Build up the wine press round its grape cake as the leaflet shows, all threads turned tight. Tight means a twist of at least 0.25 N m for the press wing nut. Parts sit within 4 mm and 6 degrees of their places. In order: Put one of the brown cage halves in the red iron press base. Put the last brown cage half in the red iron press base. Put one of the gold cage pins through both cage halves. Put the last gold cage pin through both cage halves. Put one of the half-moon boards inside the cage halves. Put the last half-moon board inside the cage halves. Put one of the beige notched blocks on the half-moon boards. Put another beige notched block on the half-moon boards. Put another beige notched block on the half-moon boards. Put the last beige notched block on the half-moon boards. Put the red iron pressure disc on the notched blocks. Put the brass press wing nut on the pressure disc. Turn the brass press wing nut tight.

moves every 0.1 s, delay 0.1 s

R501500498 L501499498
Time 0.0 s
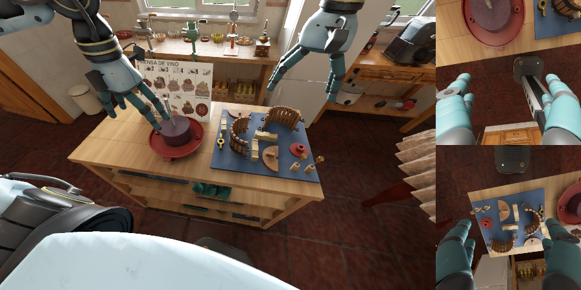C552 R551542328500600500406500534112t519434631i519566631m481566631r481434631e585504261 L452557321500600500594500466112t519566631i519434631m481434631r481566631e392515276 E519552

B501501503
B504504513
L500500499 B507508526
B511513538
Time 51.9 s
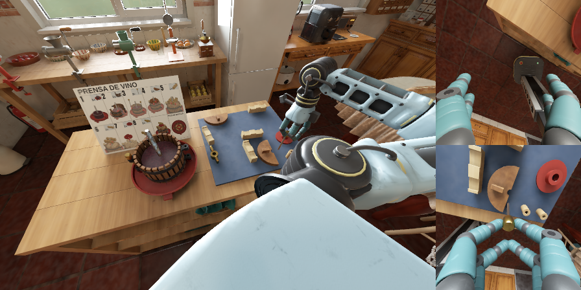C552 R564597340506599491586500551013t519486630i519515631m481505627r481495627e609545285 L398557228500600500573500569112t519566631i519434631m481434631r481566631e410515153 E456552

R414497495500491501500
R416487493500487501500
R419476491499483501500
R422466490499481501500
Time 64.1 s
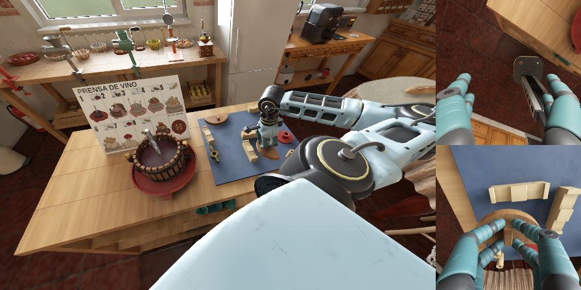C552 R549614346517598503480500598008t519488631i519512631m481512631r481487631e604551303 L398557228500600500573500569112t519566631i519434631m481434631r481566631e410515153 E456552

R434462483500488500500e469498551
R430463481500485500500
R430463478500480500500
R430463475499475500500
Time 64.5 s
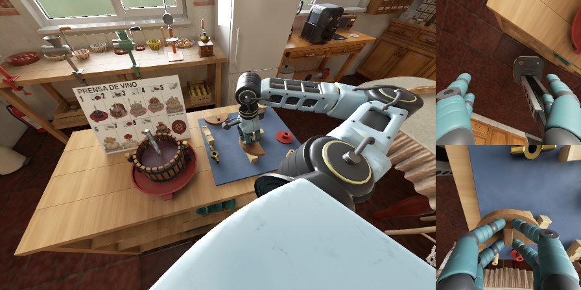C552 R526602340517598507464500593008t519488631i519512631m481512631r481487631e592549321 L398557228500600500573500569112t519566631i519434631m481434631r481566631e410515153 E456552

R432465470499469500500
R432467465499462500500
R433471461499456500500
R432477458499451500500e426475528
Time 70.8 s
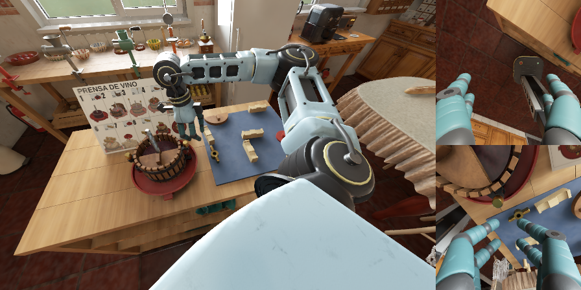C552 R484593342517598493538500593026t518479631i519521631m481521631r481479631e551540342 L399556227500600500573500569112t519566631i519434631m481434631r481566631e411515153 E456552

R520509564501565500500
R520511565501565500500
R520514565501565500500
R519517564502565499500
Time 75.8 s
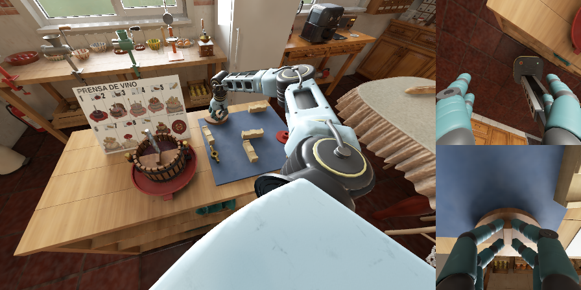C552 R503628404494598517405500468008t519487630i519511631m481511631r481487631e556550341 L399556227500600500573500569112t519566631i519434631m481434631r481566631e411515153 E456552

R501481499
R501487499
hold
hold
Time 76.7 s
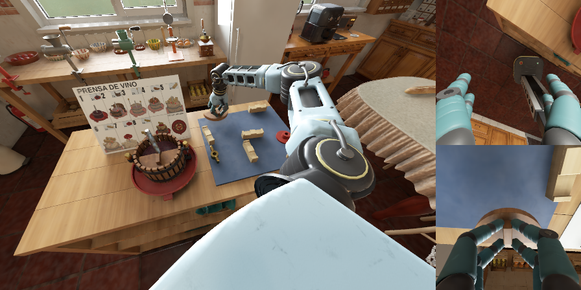C552 R503621403494598516407500464008t519487630i519511631m481511631r481487631e558548341 L399556227500600500573500569112t519566631i519434631m481434631r481566631e411515153 E456552

R479471467500449500500e511491496
R475469459500441500500e509490497
R472466452500437500500e506491498
R469463448499435500500e501492499
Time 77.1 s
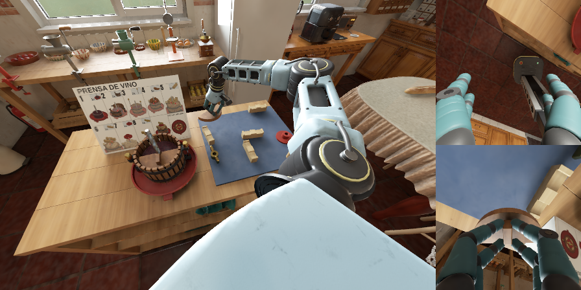C552 R495611392486598510445501417008t519487630i519511631m481511631r481487631e563545339 L399557227500600500573500569112t519566631i519434631m481434631r481566631e411515153 E456552

R465461446499435500500e491489502
R460460446499435500500
R453462450499435500500
R446465453498434500500
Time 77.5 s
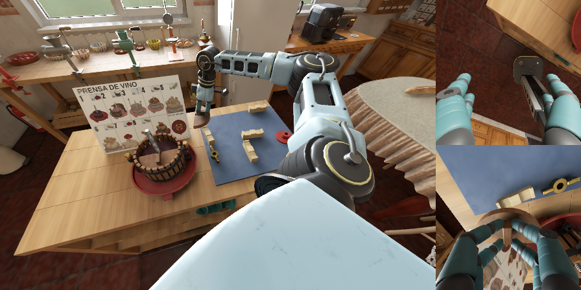C552 R482598374483598498518501402008t519487630i519511631m481511631r481487631e558541341 L399557227500600500573500569112t519566631i519434631m481434631r481566631e411515153 E456552

R440471457498434500500
R437476459498435500500
R438484458499435501500
R442490456499436501500
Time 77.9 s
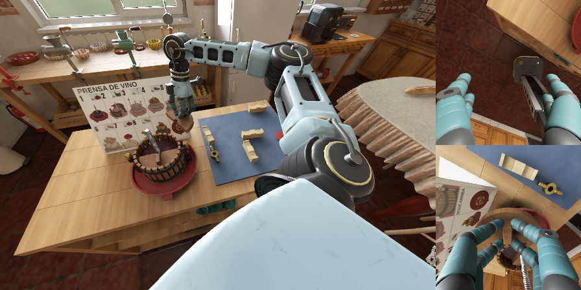C552 R462589360491598485582499442008t519487630i519511631m481511631r481487631e537538342 L399557227500600500573500569112t519566631i519434631m481434631r481566631e411515153 E456552

R453498454499440501500e439498488
R464504455500447501500e453498487
R477510464500460501500
R487513475500473501500
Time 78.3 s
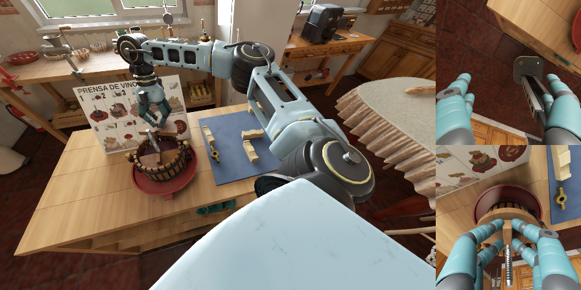C552 R447588345503598482600499508008t519487630i519511631m481511631r481487631e519537339 L399557227500600500573500569112t519566631i519434631m481434631r481566631e411515153 E456552

R495510487500486501500
hold
hold
hold
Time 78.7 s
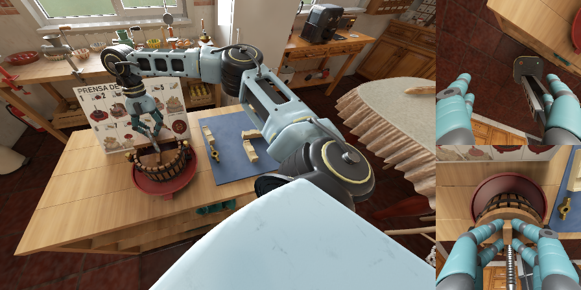C552 R444592340506598482597499526008t519487630i519511631m481511631r481487631e517538338 L399557227500600500573500569112t519566631i519434631m481434631r481566631e411515153 E456552

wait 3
R502500500
hold
hold
R502499500
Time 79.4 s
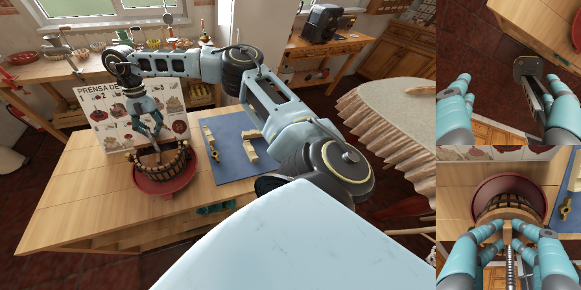C552 R444592340505598482597499525008t519487630i519511631m481511631r481487631e517539338 L399557227500600500573500569112t519566631i519434631m481434631r481566631e411515153 E456552

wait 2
R503501496500499500500
R505502493i500483492r500518491
R505504492499499500500
R504504494499499500500
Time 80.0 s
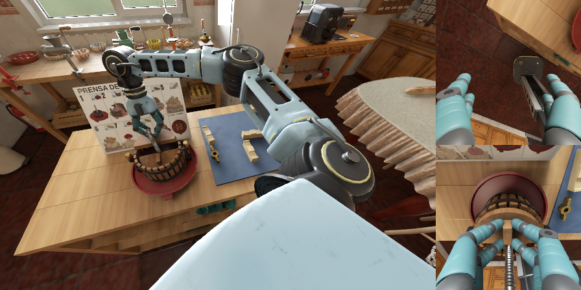C552 R445592339505598482597499526008t519487630i519511631m481511631r481487630e518539338 L399557227500600500573500569112t519566631i519434631m481434631r481566631e411515153 E456552

R503507496
R502511498
R502515499
R501517500
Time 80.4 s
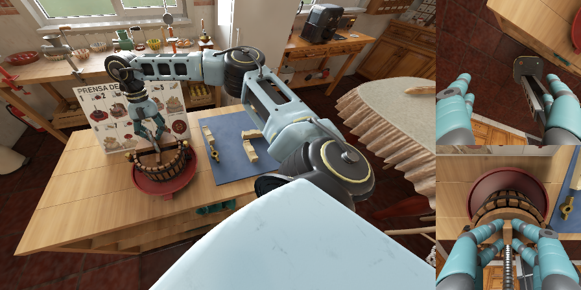C552 R445595338506598482596499527008t519487630i519511631m481511631r481487630e518540339 L399557227500600500573500569112t519566631i519434631m481434631r481566631e411515153 E456552

R502517500
R502515500
R502512499
R501509499
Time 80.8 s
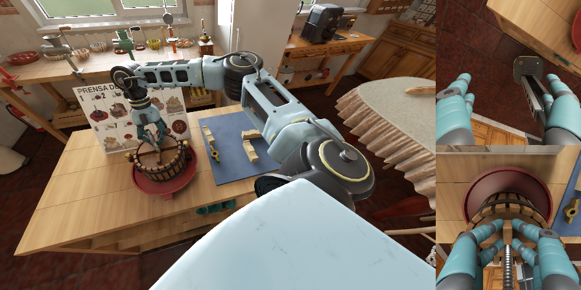C552 R445601338506598482596499527008t519487630i519511631m481511631r481487630e518543339 L399557227500600500573500569112t519566631i519434631m481434631r481566631e411515153 E456552

R501505499
hold
hold
hold
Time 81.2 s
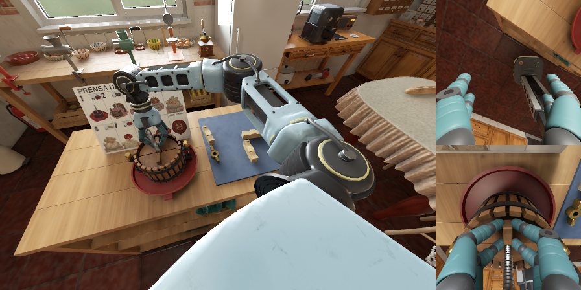C552 R445603338506598482596499527009t519487630i519511631m481511631r481487630e518543339 L399557227500600500573500569112t519566631i519434631m481434631r481566631e411515153 E456552

Rt500506498i500491497m500491496r500509496
R501499500t500501500i500501500m500501500r500501500
Rt500498500i500502500m500502500r500498500
Rt500496500i500504500m500504500r500496500
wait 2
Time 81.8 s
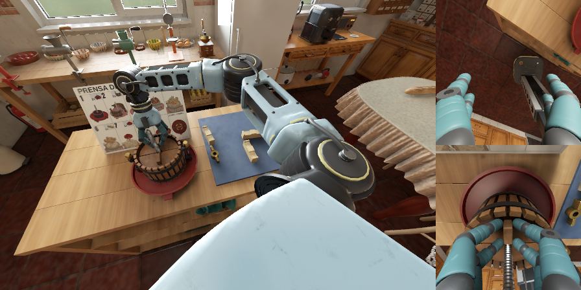C552 R445603338506598482596499527017t519483631i519516631m481516631r481483631e518543339 L399557227500600500573500569112t519566631i519434631m481434631r481566631e411515153 E456552

Ri500503500m500503500
Rr500499500
R502495500t500499500
R502488500
R506481507
R512478518r500499500
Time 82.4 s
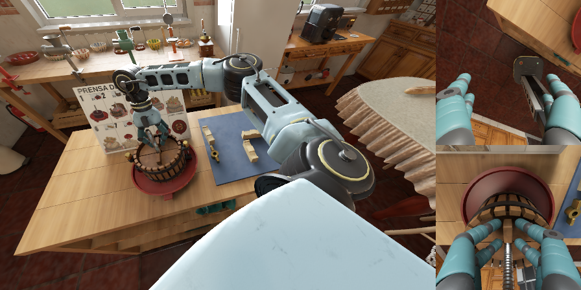C552 R445601338506598482596500527020t519482631i519518631m481518631r481482631e519542339 L399557227500600500573500569112t519566631i519434631m481434631r481566631e411515153 E456552

R525481531501500500500
R540487541
R556495543502501501500t500488500i500513500m500513500r500488500
R568501538503502501500t500476500i500524500m500525500r500476500
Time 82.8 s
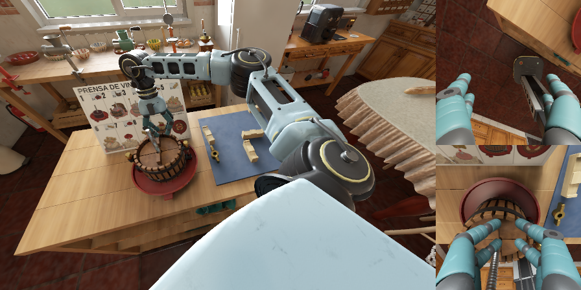C552 R454595349505598483596500527022t519481631i519519631m481519631r481481631e529541342 L399557227500600500573500569112t519566631i519434631m481434631r481566631e411515153 E456552

R575507530503502501500t500467500i500534500m500534500r500466500
R578510523504502500500t500465500i500534500m500533500r500466501
R579514519504502500500t500474499i500528498m500528498r500473499
R578516517504503500500t500484498i500519497m500519497r500481497
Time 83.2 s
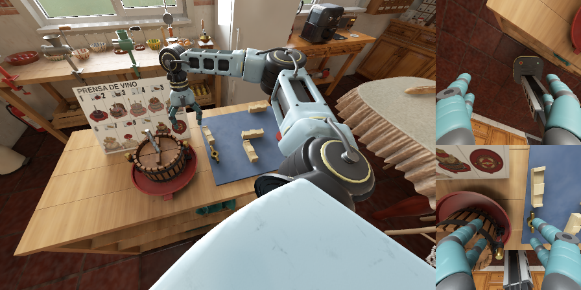C552 R479597359503599487597500524097t519441632i519555632m481554632r481445632e553543342 L399556227500600500573500569112t519566631i519434631m481434631r481566631e411515153 E456552

R577520518504503501500
R576522520505503501500
R574525524505503500500
R572527527506503500500
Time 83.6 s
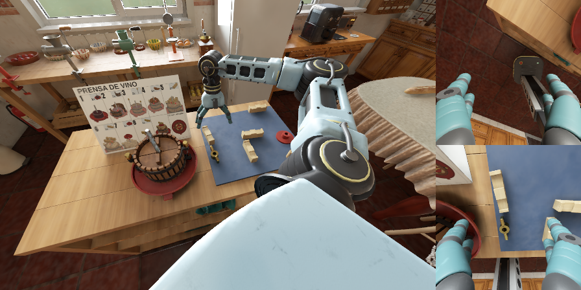C552 R505604366501600492598501521112t518431630i519568630m481568630r481432630e575547335 L399556227500600500573500569112t519566631i519434631m481434631r481566631e411515153 E456552

R571528529506503500500
R571527528505503500500
R569525524504502500500
R564524519503502500500
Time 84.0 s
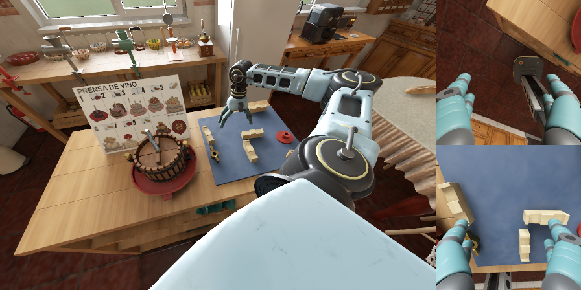C552 R529614376500600498598501517112t518431630i519569630m481569630r481431629e587549326 L399556227500600500573500569112t519566631i519434631m481434631r481566631e411515153 E456552

R552523513
R536521508
R520516503
hold
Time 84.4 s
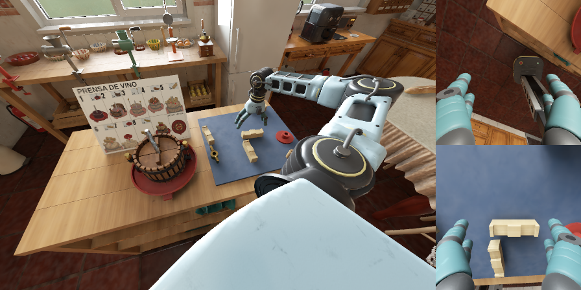C552 R545622381499600499599501516112t518431630i519569630m481569630r481431629e591549322 L398556228500600500573500569112t519566631i519434631m481434631r481566631e410515153 E456552

hold
R501500499
hold
hold
hold
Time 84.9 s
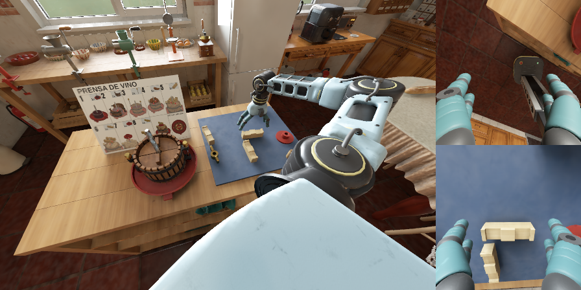C552 R547624381500600500599500516112t518431630i519569630m481569630r481431629e591549322 L398556228500600500573500569112t519566631i519434631m481434631r481566631e410515153 E456552

hold
R499499498
hold
R499499498
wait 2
R500507499
